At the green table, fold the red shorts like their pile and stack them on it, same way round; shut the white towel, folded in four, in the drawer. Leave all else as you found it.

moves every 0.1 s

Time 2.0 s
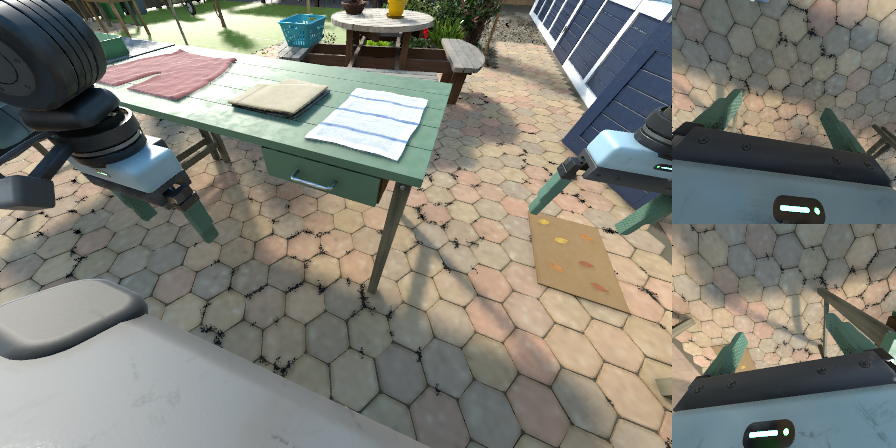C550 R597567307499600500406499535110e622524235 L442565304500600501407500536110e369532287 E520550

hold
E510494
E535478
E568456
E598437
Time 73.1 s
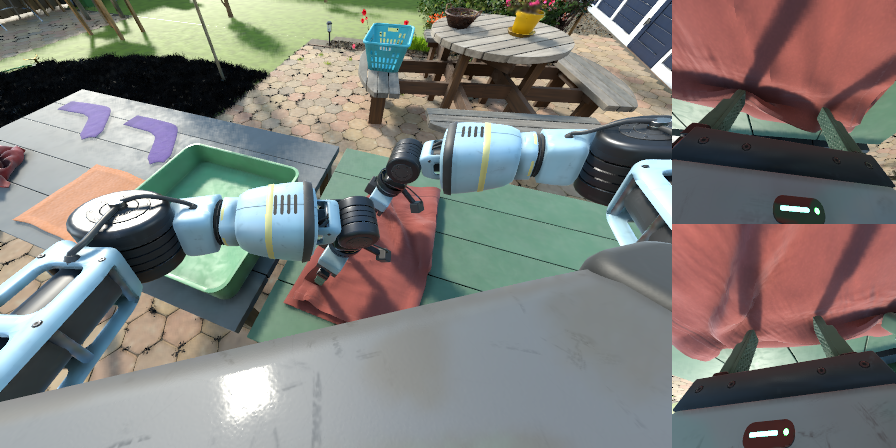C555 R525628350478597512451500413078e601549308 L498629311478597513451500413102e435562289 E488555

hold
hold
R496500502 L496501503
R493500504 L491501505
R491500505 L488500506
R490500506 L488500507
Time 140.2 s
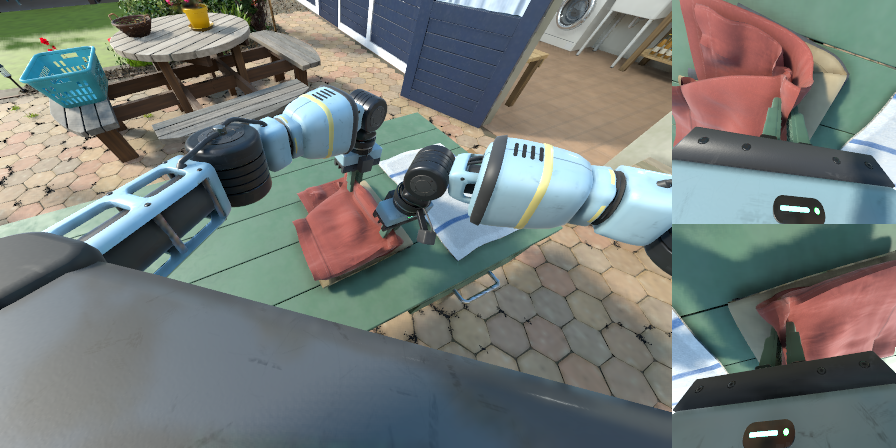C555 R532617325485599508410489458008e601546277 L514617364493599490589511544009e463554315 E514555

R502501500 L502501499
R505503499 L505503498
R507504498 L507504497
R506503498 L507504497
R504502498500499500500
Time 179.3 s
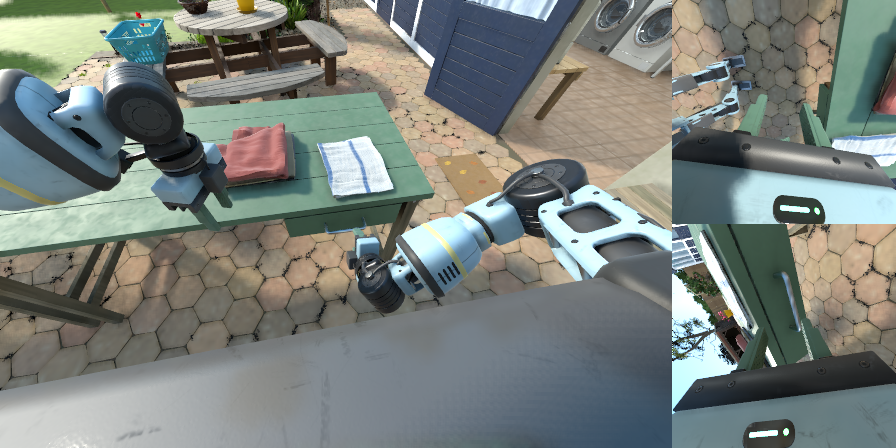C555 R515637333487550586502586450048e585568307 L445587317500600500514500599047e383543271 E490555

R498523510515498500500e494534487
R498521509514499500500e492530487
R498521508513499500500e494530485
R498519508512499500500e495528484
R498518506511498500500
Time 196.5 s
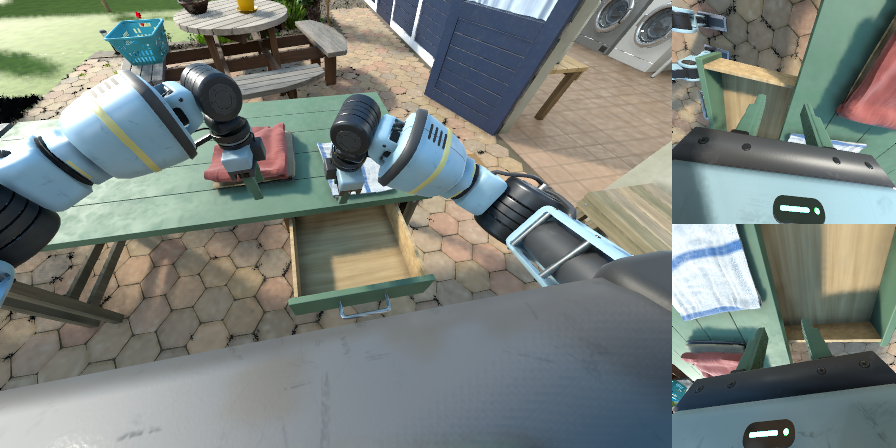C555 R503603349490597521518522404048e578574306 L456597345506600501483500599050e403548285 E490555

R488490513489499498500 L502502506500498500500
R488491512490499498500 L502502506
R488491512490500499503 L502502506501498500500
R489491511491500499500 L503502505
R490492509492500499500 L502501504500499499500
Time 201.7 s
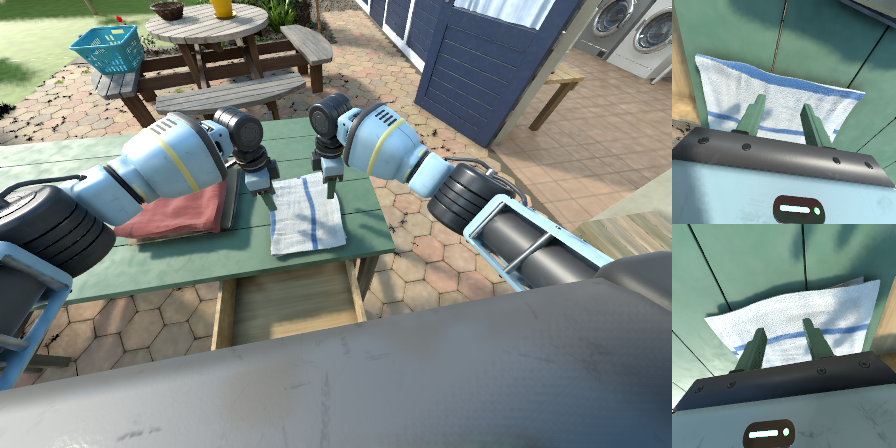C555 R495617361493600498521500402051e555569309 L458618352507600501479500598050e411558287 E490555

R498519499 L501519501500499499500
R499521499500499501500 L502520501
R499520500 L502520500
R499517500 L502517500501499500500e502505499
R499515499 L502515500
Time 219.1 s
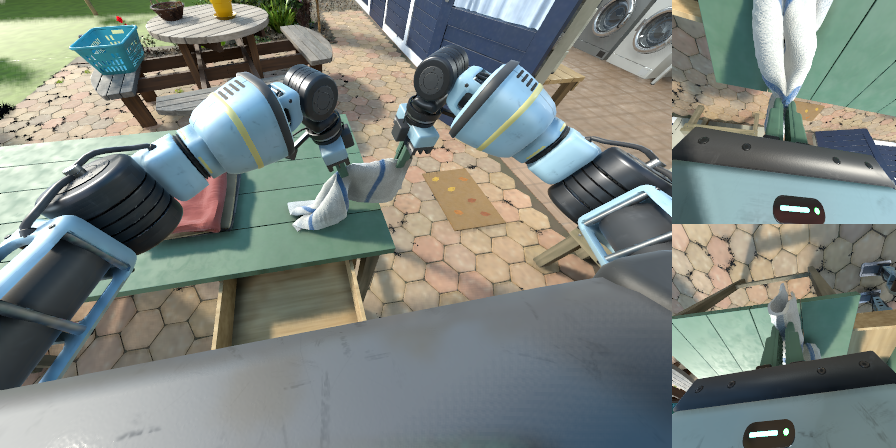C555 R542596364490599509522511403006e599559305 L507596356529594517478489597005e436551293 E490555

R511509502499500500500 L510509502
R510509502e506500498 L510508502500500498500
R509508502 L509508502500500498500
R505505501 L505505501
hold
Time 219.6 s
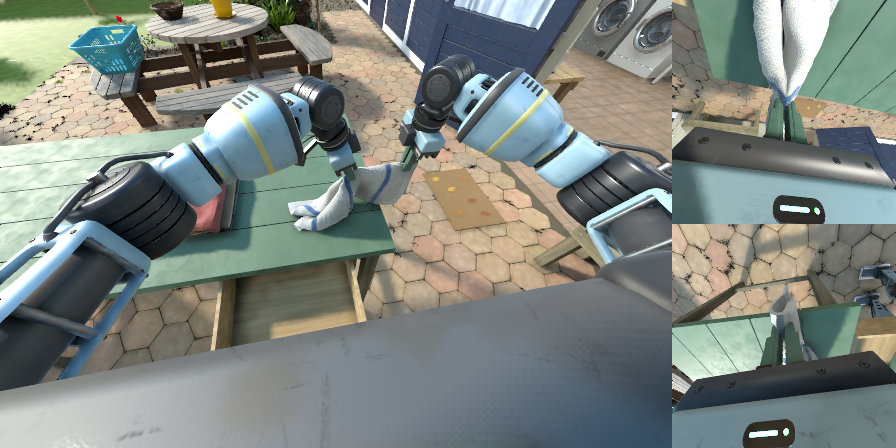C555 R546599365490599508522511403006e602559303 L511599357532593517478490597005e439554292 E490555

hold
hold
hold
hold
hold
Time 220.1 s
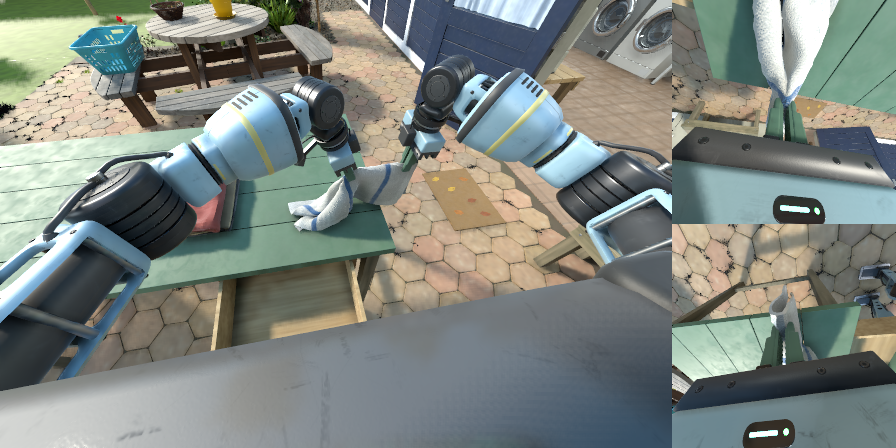C555 R546599365490599508522511403006e602559303 L511599357532593517478490597005e439554293 E490555

hold
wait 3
L500500500500500500530
hold
hold
hold
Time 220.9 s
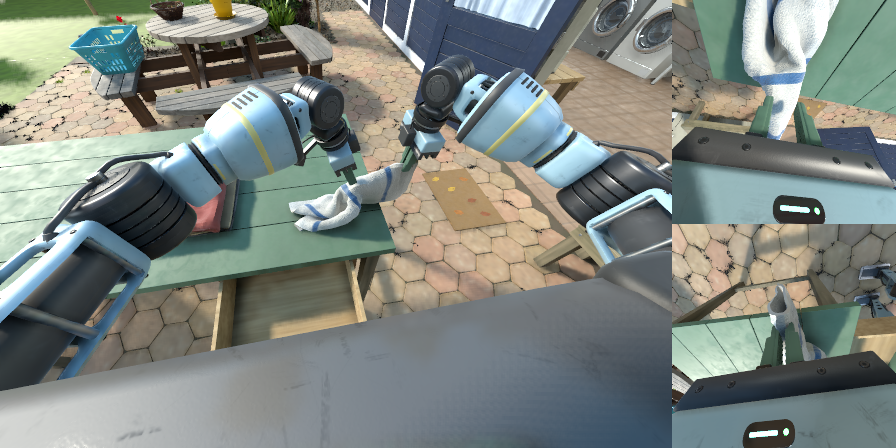C555 R546599365490599508522511403006e602559303 L511599357532593517478490597035e439554293 E490555

hold
hold
hold
hold
hold
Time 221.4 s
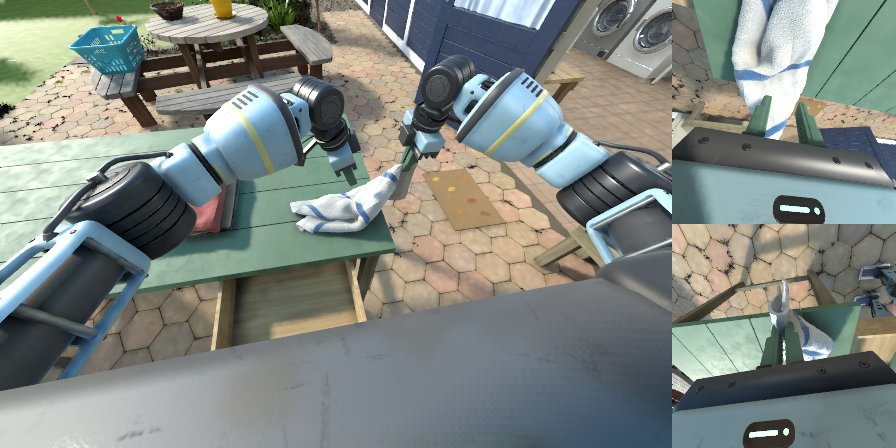C555 R546599365490599508522511403006e602559303 L511599357532593517478490597035e439554293 E490555

hold
hold
hold
hold
hold
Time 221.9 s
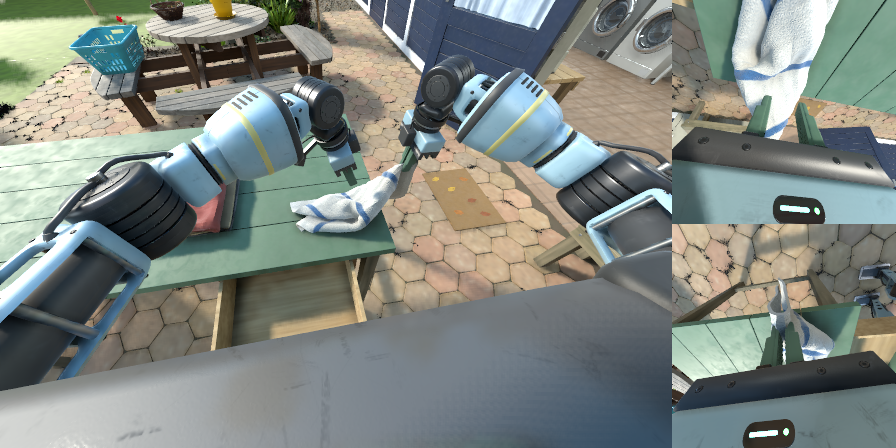C555 R546599365490599508522511403006e602559303 L511599357532593517478490597035e439554293 E490555

hold
R500497500501499499500 L497492499e495493501
R500493500502498498500 L494484497500500500503e490489501
R500491500502497498500 L492481496
R501492500503497498500 L491481495500500500503
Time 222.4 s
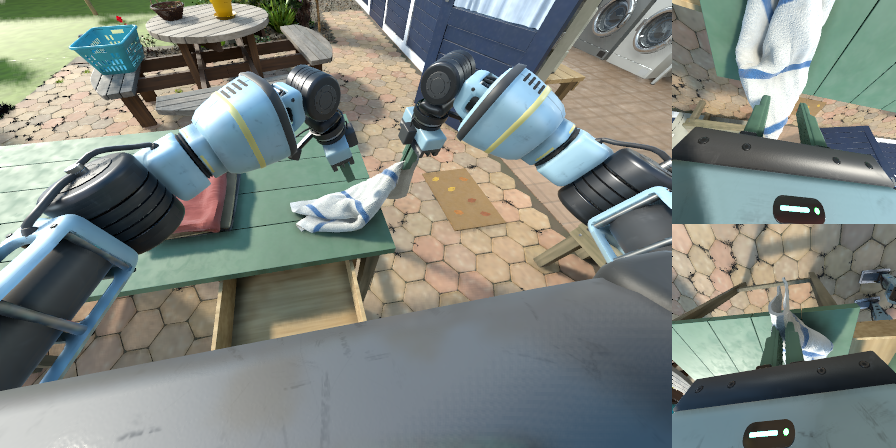C555 R546597365491599510525512404006e602558303 L509594356532593517477490597038e436551293 E490555

R501491500503497498500 L490483494
R500490500503497498500 L490484494
R499490500504496497500 L488486493
R499490500505495497500 L486490492499500501500
R499489500505495496500 L484492491498500501500
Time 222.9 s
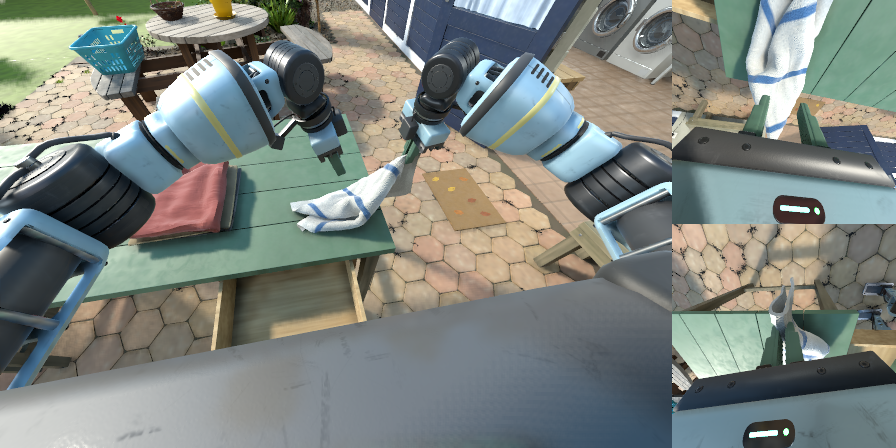C555 R546592365495598517532518407006e603556303 L503586352531593517477490597040e428548292 E490555

R499488500505494496500 L483492490498500501500
R498488500506493496500 L480492488498500501500
R498488499506493496500 L479492486498500501503
R497487499506494495500 L477493486498500501500
R497486499507494495500 L475494485498500501500e476495493
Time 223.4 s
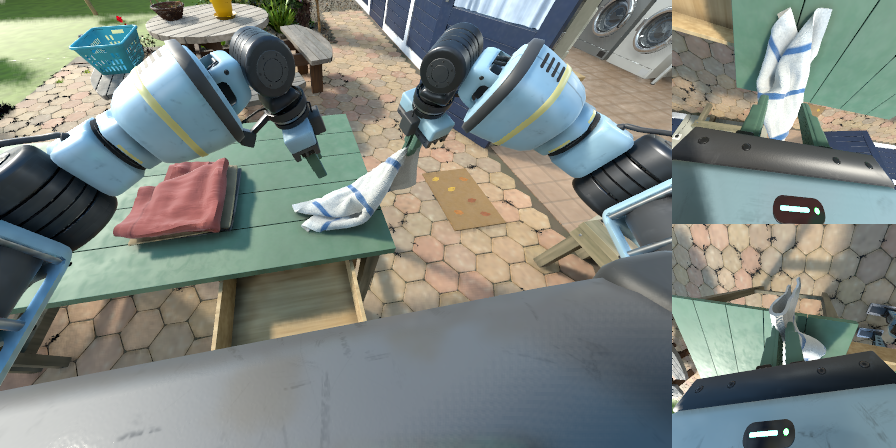C555 R545585365501596528545524414006e604553304 L491581346530595514477493597043e417547290 E490555

R495486498507493495500 L474494484498500501500
R495486498507493495500 L473493483497500501500
R495486498506492495500 L472495482497501501500
R494485498506492495500 L471495482498501501500
R493484497507492495500 L470496482498500502500
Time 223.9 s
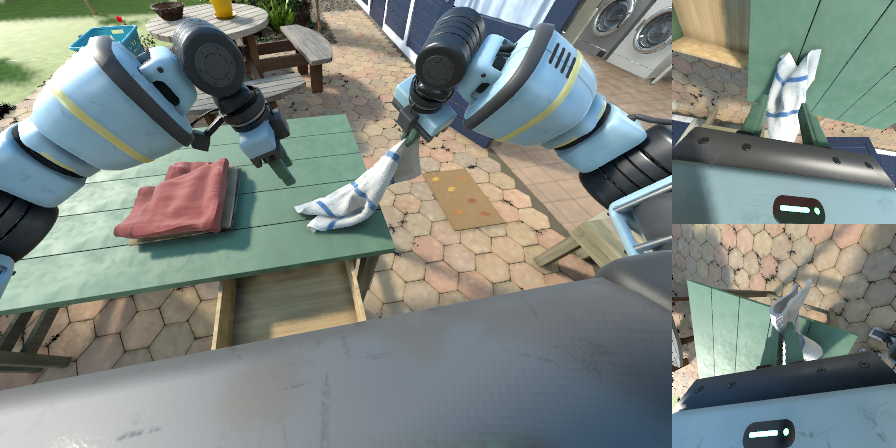C555 R543577364505591540559530425006e604550304 L476578336528595510478496597043e402546284 E490555

R492484497508492495500 L469496481497500502500
R492484497508493495500 L470496481497500501500
R491483497507492495500 L470497482497500501500
R490482497507492495500 L470498483498499502500e476496483
R489483496508492494500 L470497482499498502503
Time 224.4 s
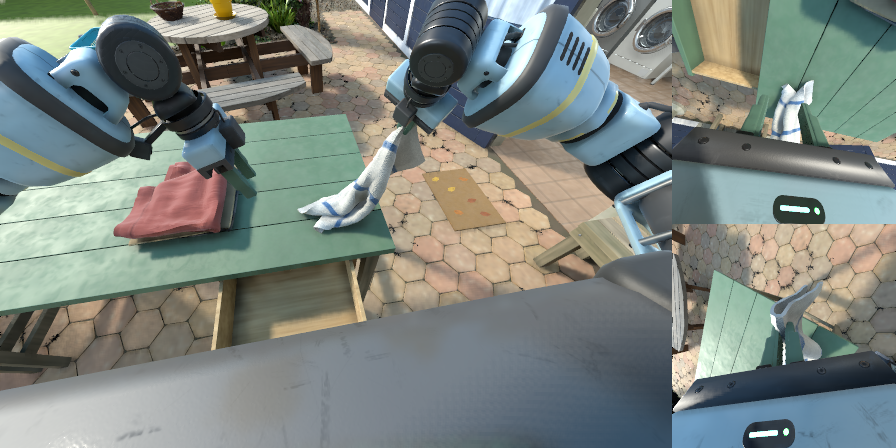C555 R538568362507584554572533439006e603546305 L459576326525597506477500597043e388546275 E490555

R487482496508491494500e495489503 L470497482499497502500
R486482496507492495500e494488503 L472497483499497501500
R491489497505495497500 L483499490
hold
R500500501
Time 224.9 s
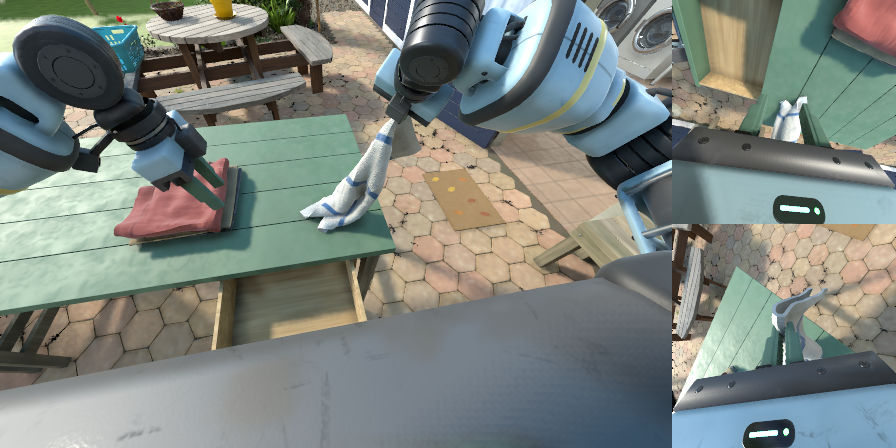C555 R533561360507577563581533451006e601542306 L448575320523597506474500596046e380545268 E490555

hold
hold
hold
hold
R492492498503496498500 L487499492500498501500
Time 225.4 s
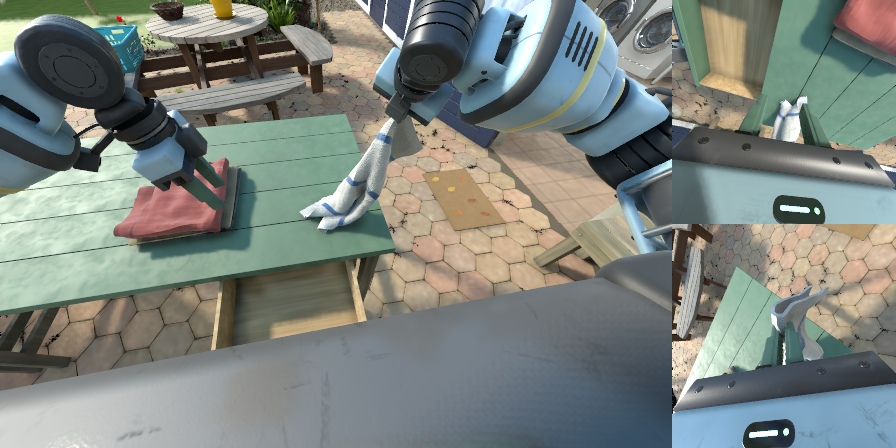C555 R532561360507577563581533451006e600542306 L448575320523597506474500596046e380545268 E490555

R482483495507493495500 L473498484499497502500
R476479492509492494500 L467497480499497502500
R476480492508491494500 L468498481499497502500
R477482493508491494500 L470499483499497502500
R476481494508491494500 L471499484499497502500
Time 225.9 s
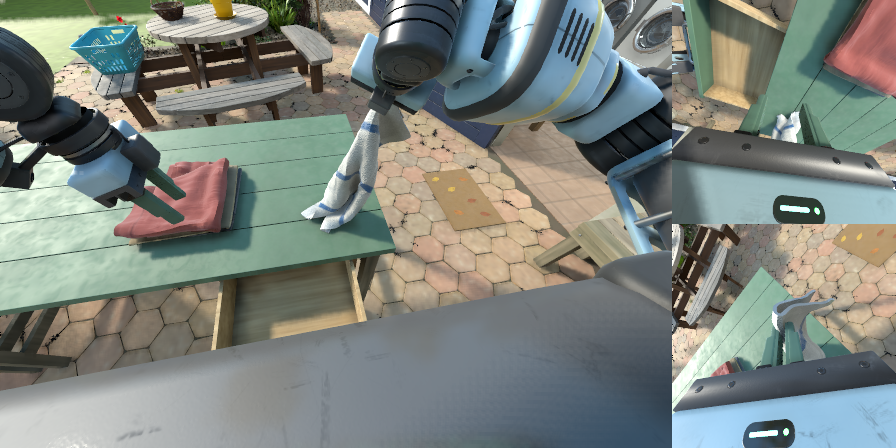C555 R521551357504567575590530469006e593537309 L432574311519598506468500595046e369545255 E490555

R475481493508492494500 L471499484500497501500
R474481492508492495500 L471499484500497501500
R474483492508492495500 L472499485499497502500
R476483493507492495500 L475499487499497502500
R477484493507492495500 L476500488499497501500e490495475
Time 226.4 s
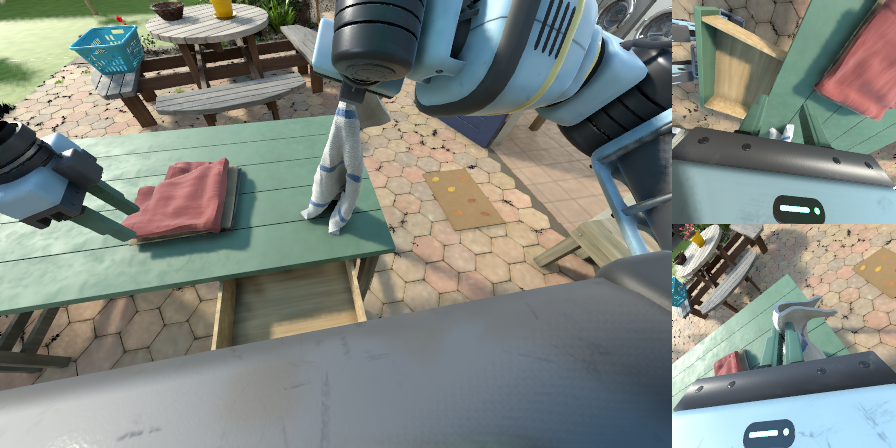C555 R507541353498555584597523488006e583531312 L416574302516598507462500593046e362544240 E490555

R477484493507493495500 L476500489
R476485493506494496500 L477500489500498501500
R476485493506494496500 L478500490
R477486493505494496500 L480501491500498500500
R477487493505495497500e483486499 L480502491
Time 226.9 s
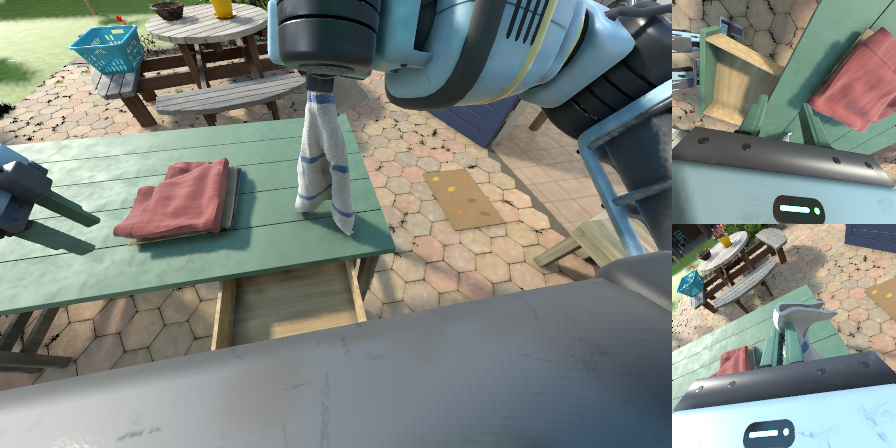C555 R494532349492546589599515502006e573525313 L404574297516599507459500591046e358542228 E490555

R477488493505495497500 L481502492500498500500
R477487493505494496500 L482501492500498500503
R477488494505495497500 L483501493
R478489494505495497500 L484502494500499500500
R479490494504495497500 L485502494500498500500
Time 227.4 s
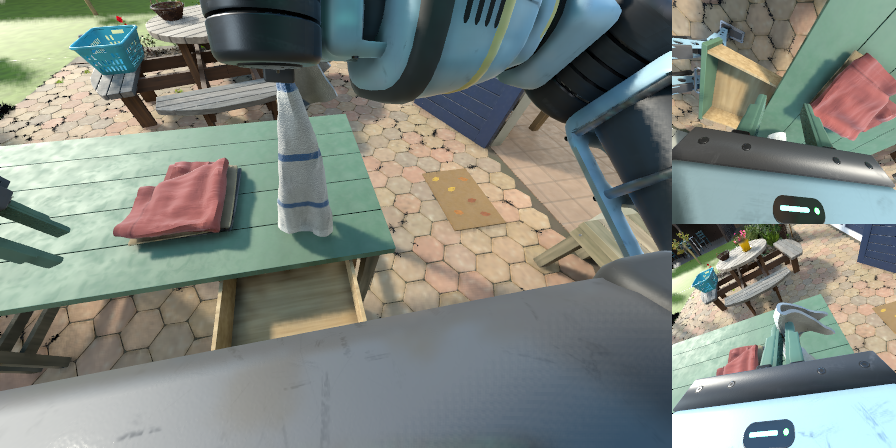C555 R481526346486538591599508512006e564519312 L394575293516598508456500590049e357541219 E490555

R479490494504496497500 L486501494
R480490494504496497500 L486502495500499500500
R481491494504496498500 L487502495500498500500
R482492494504496498500 L488502495
R483493495503496498500 L489502496
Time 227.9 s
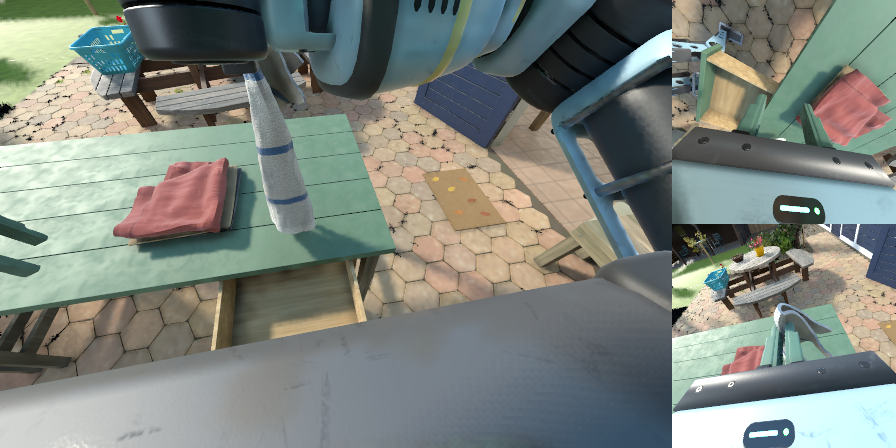C555 R470521342480532593598502520006e555515310 L386576290515598508454500589049e356541213 E490555

R490495497502498499500 L494501498
hold
hold
hold
R500500500
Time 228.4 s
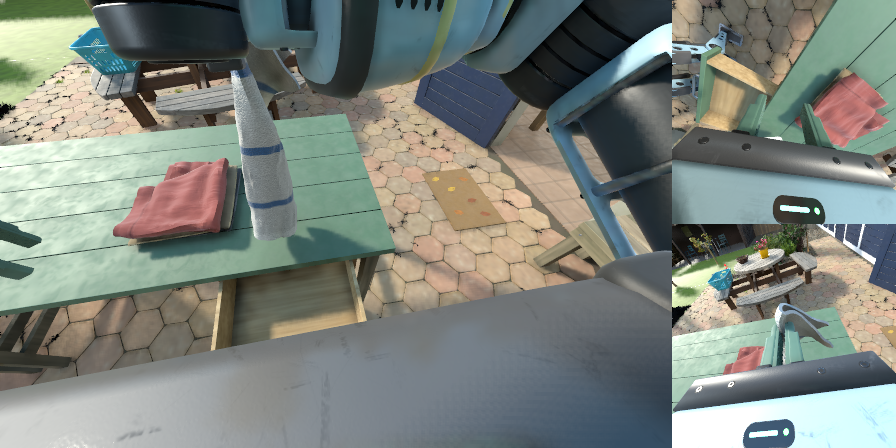C555 R468520341479531593598501522006e553514310 L385576289515598508454500589049e356540212 E490555

hold
hold
hold
hold
hold
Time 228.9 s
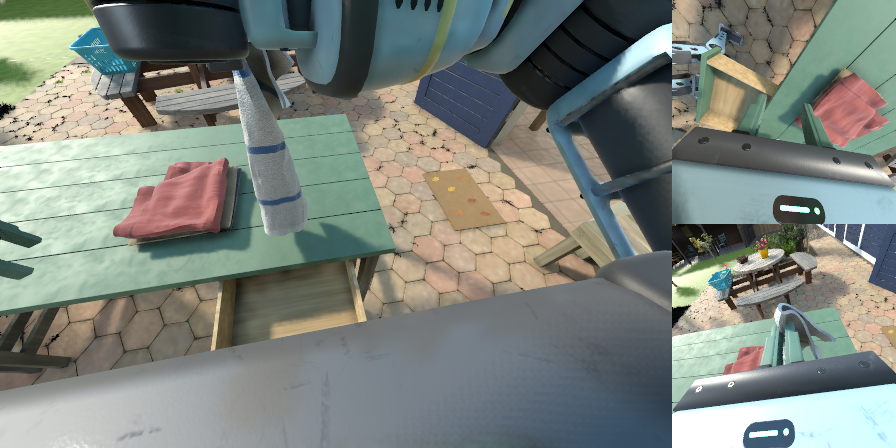C555 R468520342479531593598501522006e553514310 L385576289515598508454500589049e356540212 E490555

hold
hold
hold
hold
hold
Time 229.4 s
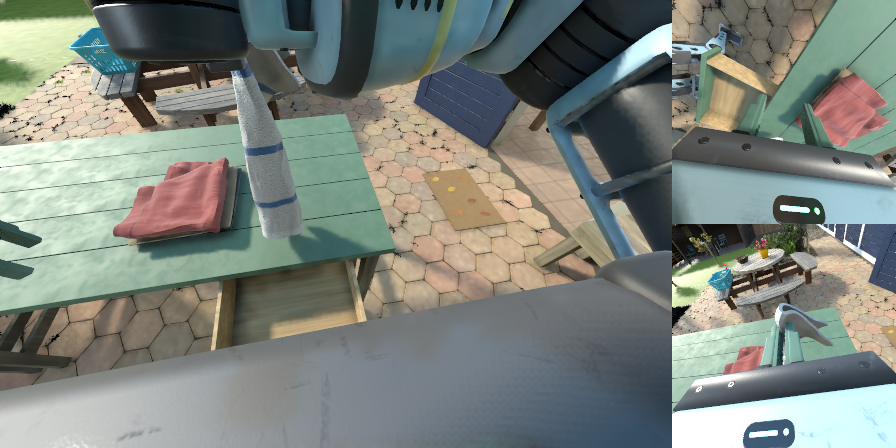C555 R468520342479531593598501522006e553514310 L385576289515598508454500589049e356540212 E490555

hold
hold
hold
hold
hold
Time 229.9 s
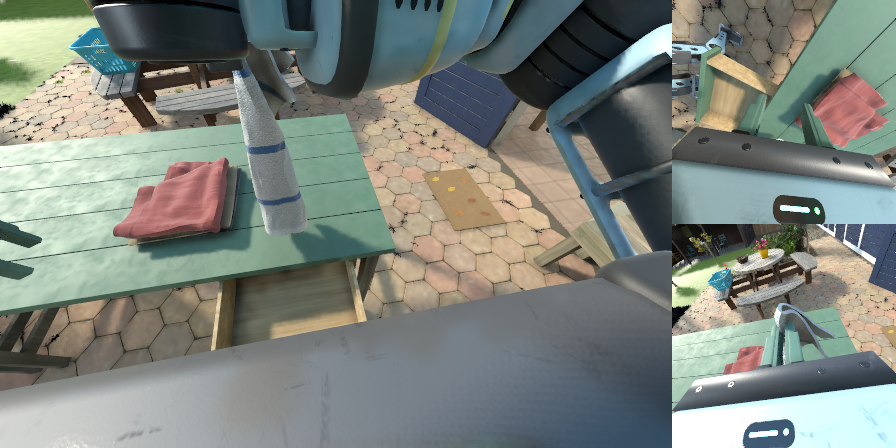C555 R468520342479531593598501522006e553514310 L385576289515598508454500589049e356540212 E490555

hold
hold
hold
hold
hold
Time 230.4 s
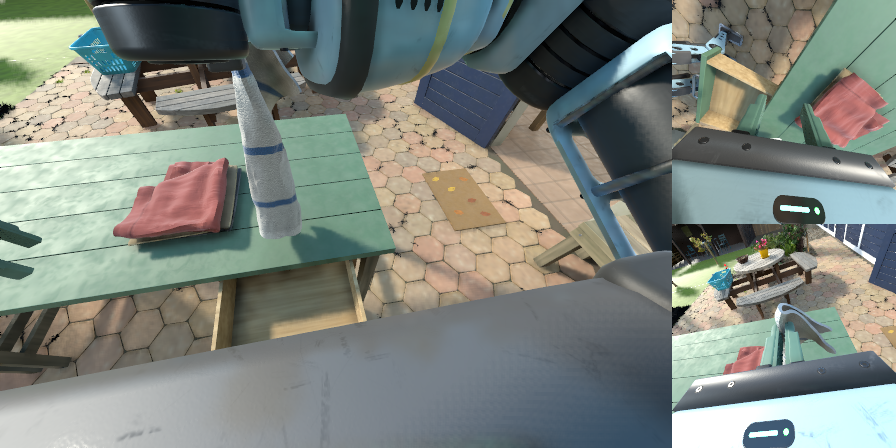C555 R468520342479531593598501522006e553514310 L385576289515598508454500589049e356540212 E490555

hold
hold
hold
hold
hold
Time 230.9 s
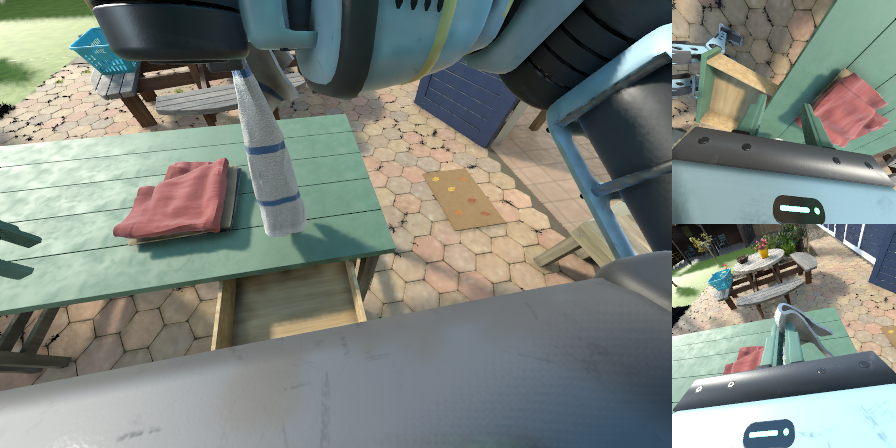C555 R468520342479531593598501522006e553514310 L385576289515598508454500589049e356540212 E490555

hold
hold
hold
hold
hold
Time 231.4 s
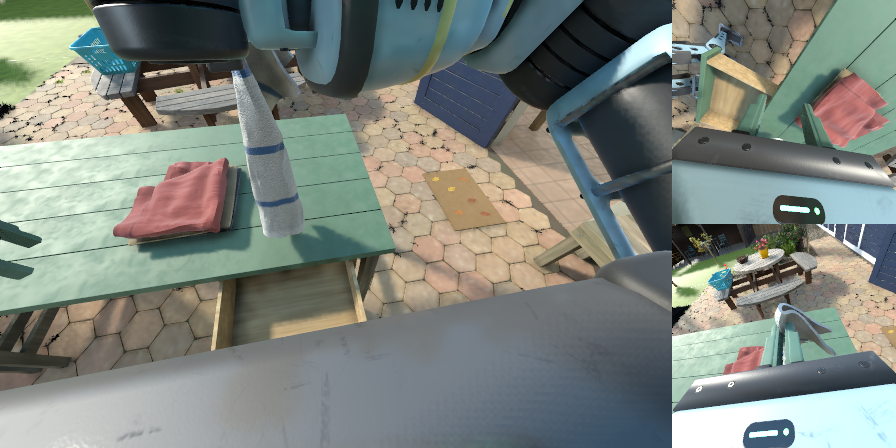C555 R468520342479531593598501522006e553514310 L385576289515598508454500589049e356540212 E490555

hold
hold
hold
hold
hold
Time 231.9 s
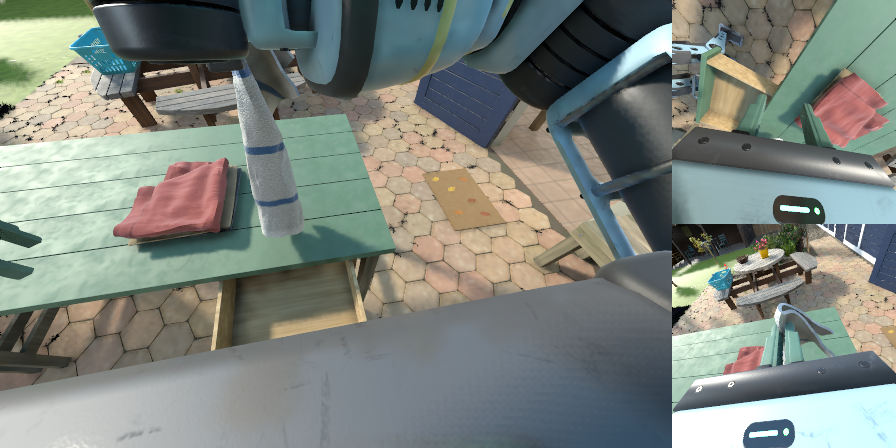C555 R468520342479531593598501522006e553514310 L385576289515598508454500589049e356540212 E490555

hold
hold
hold
hold
hold
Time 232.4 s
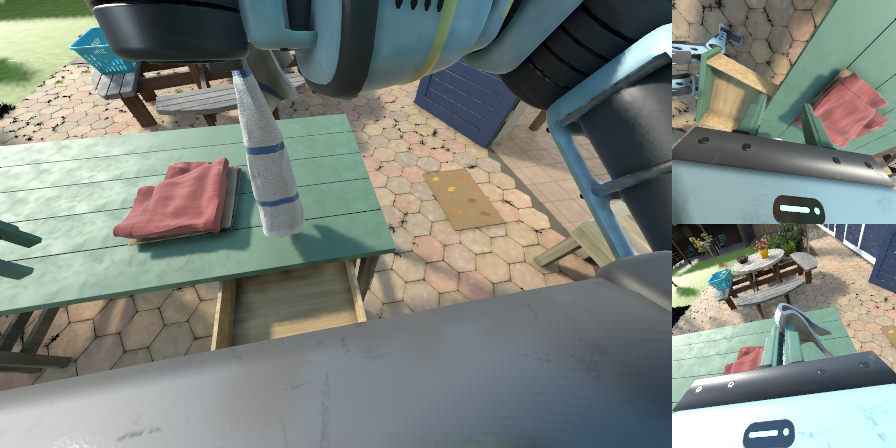C555 R468520342479531593598501522006e553514310 L385576289515598508454500589049e356540212 E490555

hold
hold
hold
hold
hold
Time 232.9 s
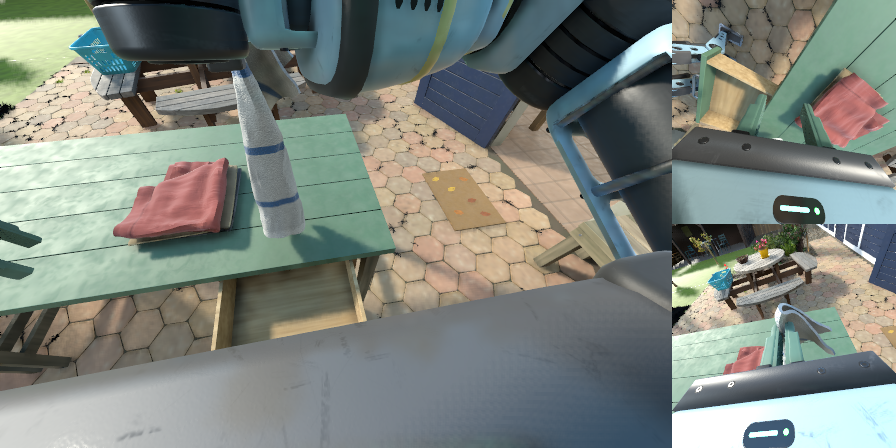C555 R468520342479531593598501522006e553514310 L385576289515598508454500589049e356540212 E490555

hold
hold
hold
hold
hold
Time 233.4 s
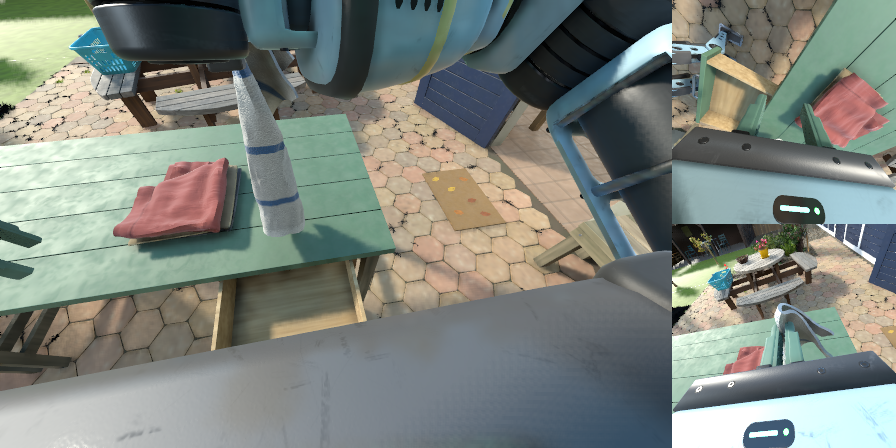C555 R468520342479531593598501522006e553514310 L385576289515598508454500589049e356540212 E490555

hold
hold
hold
hold
hold
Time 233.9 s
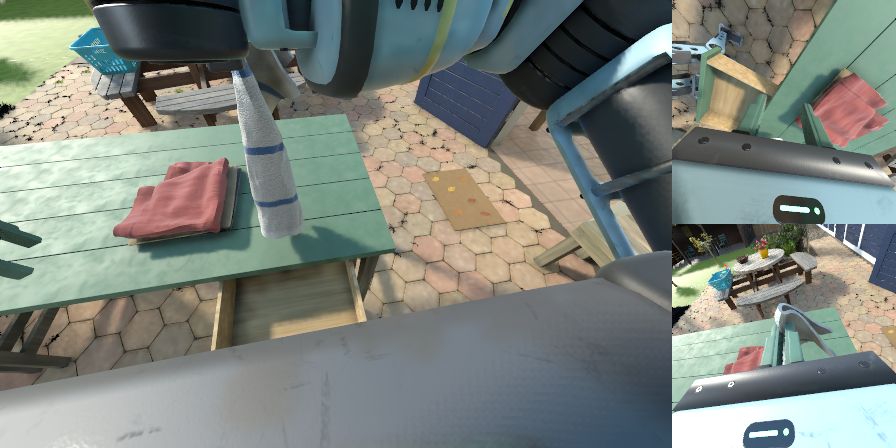C555 R468520342479531593598501522006e553514310 L385576289515598508454500589049e356540212 E490555

hold
hold
hold
hold
hold
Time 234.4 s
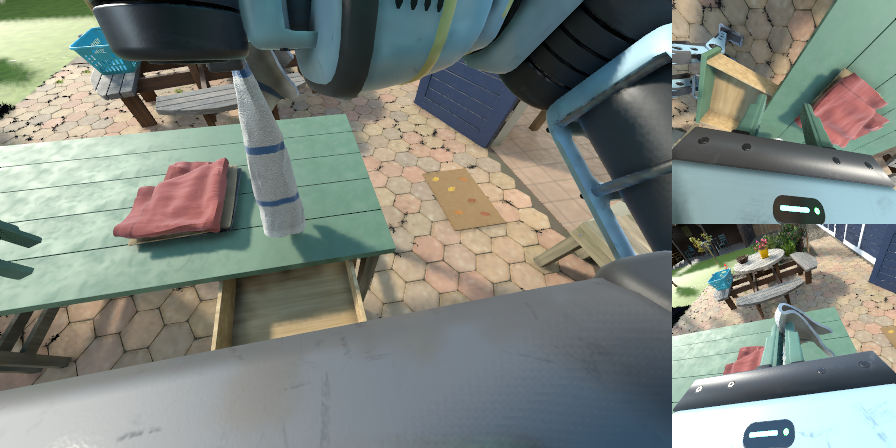C555 R468520342479531593598501522006e553514310 L385576289515598508454500589049e356540212 E490555

hold
hold
hold
hold
R500497504501500500500 L504500503503497498503
R499495508 L509500506505495496507
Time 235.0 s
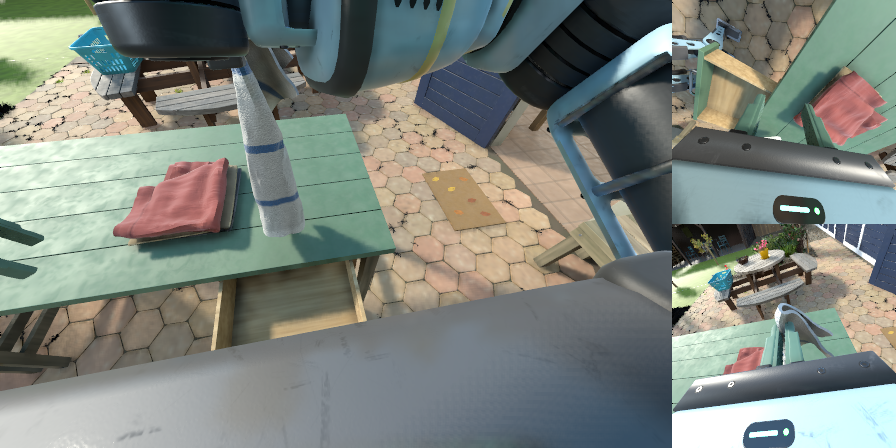C555 R468519343479530593598500522006e554514310 L386576290517598511451499587056e356540212 E490555

R499493510502500500500 L511499508507495495500
R499493511503500500500 L513499509508495494505
R500493512503500500500 L514499510509494493500
R499492512503499501500 L515499511509494493506
R499491512503499501500 L517499512509494493500
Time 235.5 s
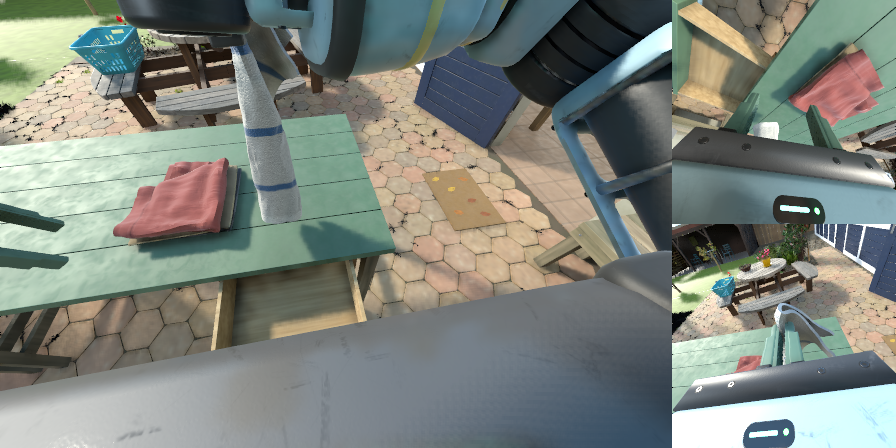C555 R467515349478525594597500522006e554513309 L394575296526592529442492581067e356540208 E490555

R499492513503500501500 L518499513510493492505
R499491514503500500500 L518499514511492492500
R499491515503500500500 L519499515511492492506
R499491515503500501500 L521498516512492491500
R499492515503500501500 L522498516512492491507
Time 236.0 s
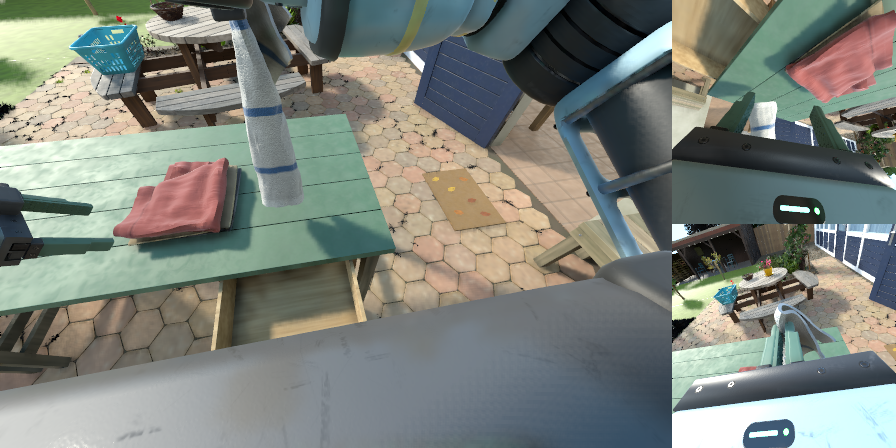C555 R467510357479520596598500522006e555513309 L404575304534579551428486569084e357540204 E490555

R499491515504499501500 L523498517512492491500
R499491516504499501500 L524498518512492491505
R500491517504500500500 L524498519512491491500
R499492516503500500500 L524498519512492491504
R499491514503500501500 L525498518512493492500
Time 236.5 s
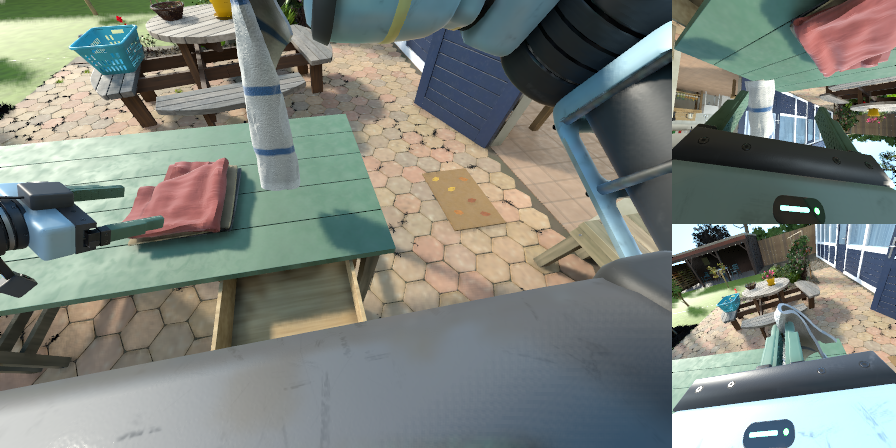C555 R466505366478513597598499522006e554513309 L418574314536558573417486553093e356542208 E490555

R499491514503500501500 L526500519511492492503
R499492515503500501500 L526501520510492492500e501512526
R499493515503500501500 L526502520510493492504e503516528
R500493514503500501500 L525501521510493493500
R500493513503500500500 L526503520510493493503
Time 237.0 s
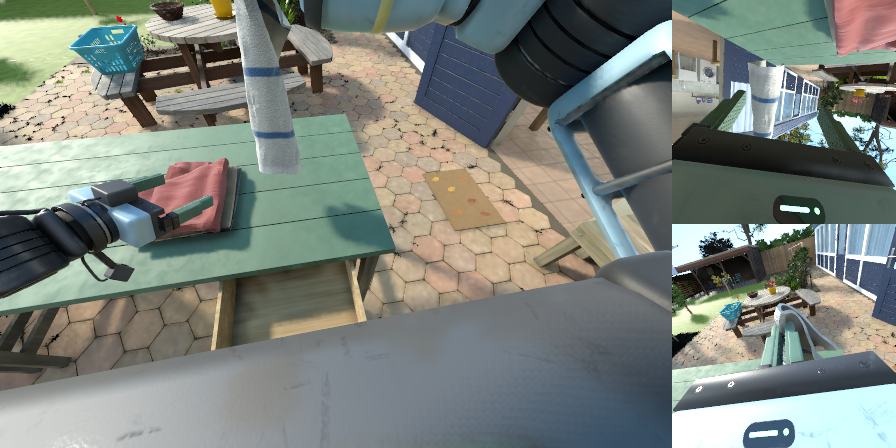C555 R466501374478508597598500522006e553513309 L433575325533538586409490539104e358551222 E490555

R499494513503500500500 L525503520510493493500
R499493513503499501500 L524503520509494493500
R500494512503499501500 L523504519509494494500
R500495511 L523504518509494494505
R499495510502500500500 L522504517508495495500e522531524
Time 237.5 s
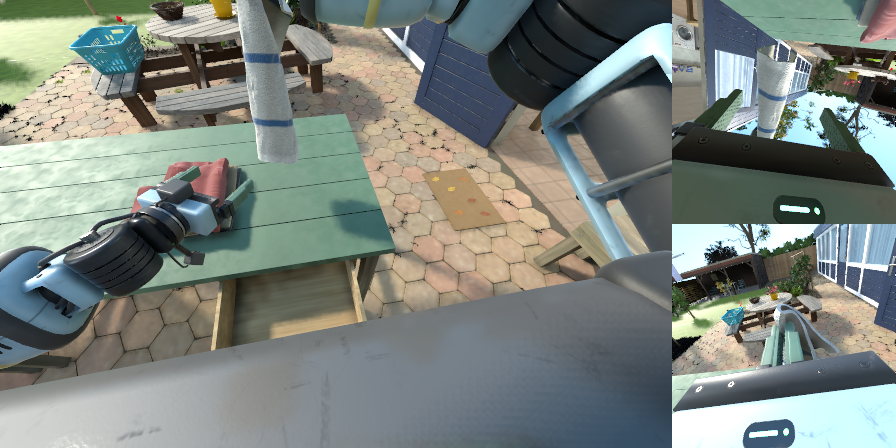C555 R466498381478503597597500522006e552514309 L447577335526519594404496528108e367570238 E490555

R499495509503500500500 L521504516507495495500e522528522
R499496508 L519504514506495495500e523527518
R500496507501500501500 L517503512505496496500
R500497504501500501500 L510502508504498498500
hold
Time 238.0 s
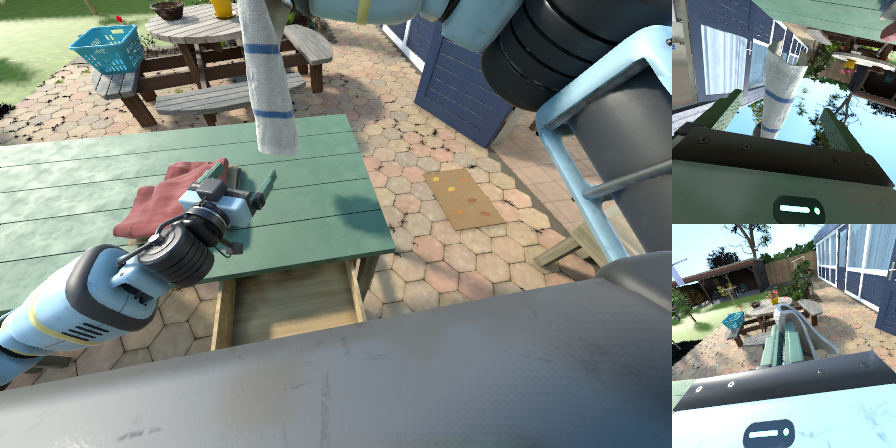C555 R465496385478500598598500522006e550514309 L455579341521509597402501521108e378583246 E490555

hold
L500500499
hold
hold
hold
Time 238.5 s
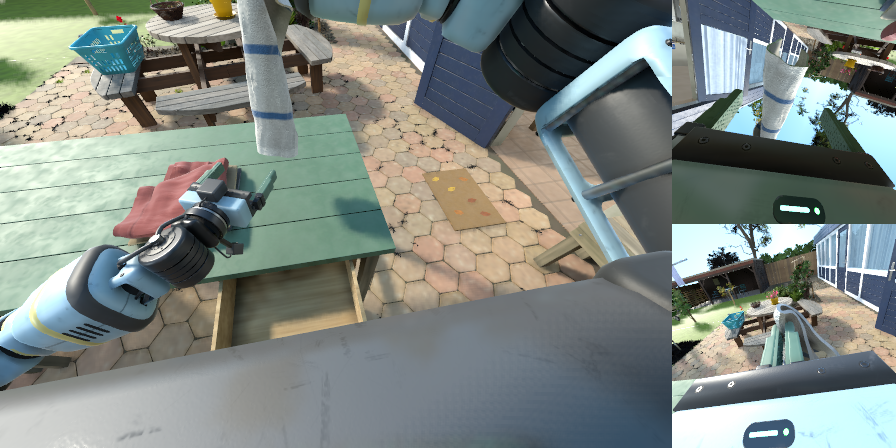C555 R465496385478500597597500522006e550514309 L455579341521509597402501521108e378583246 E490555

hold
hold
hold
hold
hold
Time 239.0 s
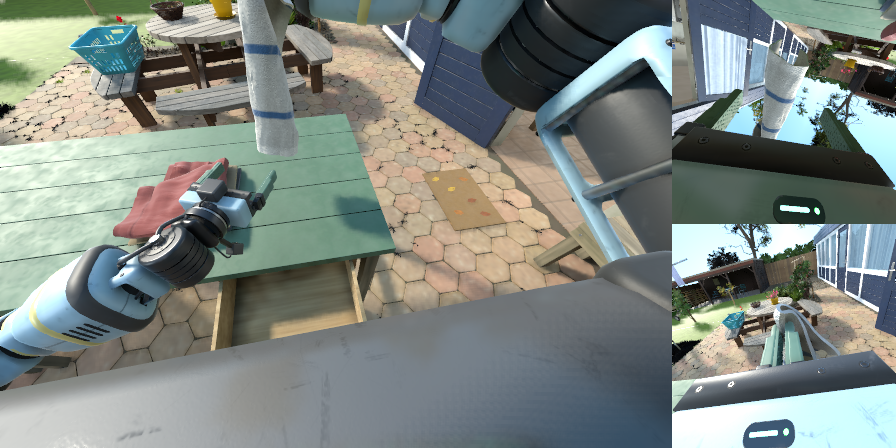C555 R465496385478500597597500522006e550514309 L455579341521509597402501521108e378583246 E490555

hold
hold
hold
hold
hold
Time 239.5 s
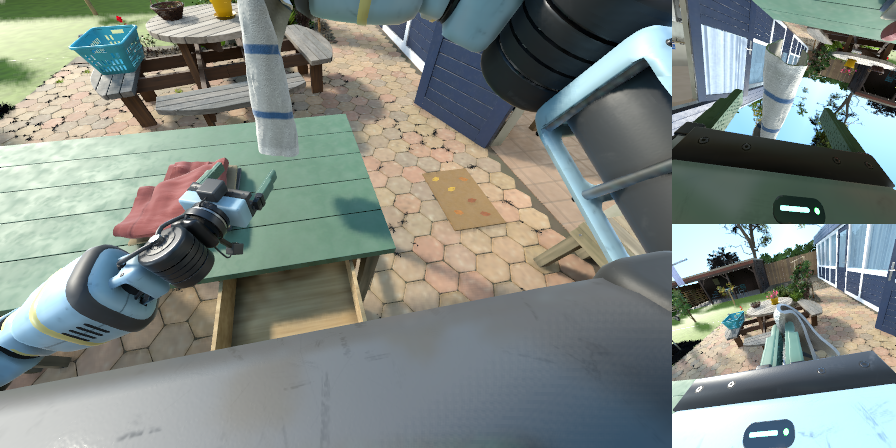C555 R465496385478500598598500522006e550514309 L455579341521509597402500521108e378583246 E490555

hold
hold
hold
hold
hold
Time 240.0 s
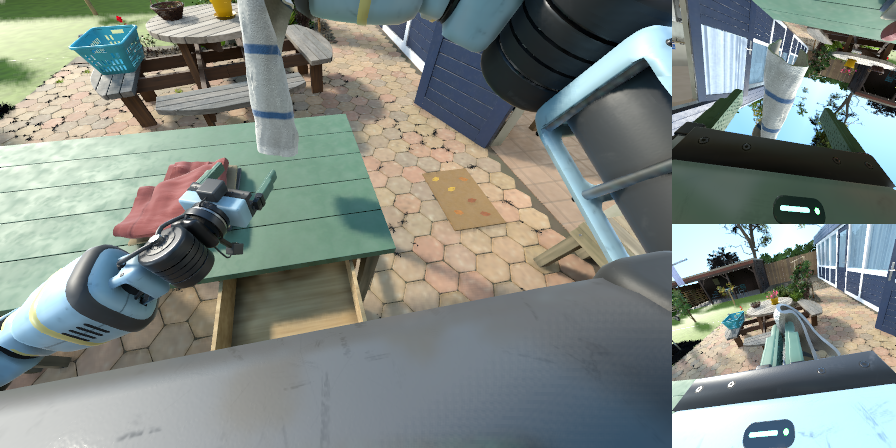C555 R465496385478500598598500522006e550514309 L455579341521509597402500521108e378583246 E490555

hold
hold
hold
hold
hold
